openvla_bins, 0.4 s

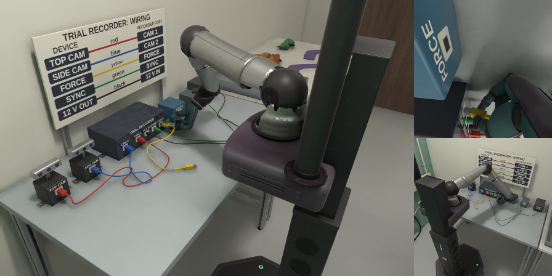R -163 -58 1305, -91 27 -31, 12 90 42, 1, tips 15 36 124, 16 58 125, 7 45 63, -10 43 56, -22 42 51. Base. Camera 1502, 3 -84 -54

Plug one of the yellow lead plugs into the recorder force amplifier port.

125 127 129 128 128 128 0 128 128 128 128 128 128 128 128 128 128 128 128 128 128 128 128 128 128
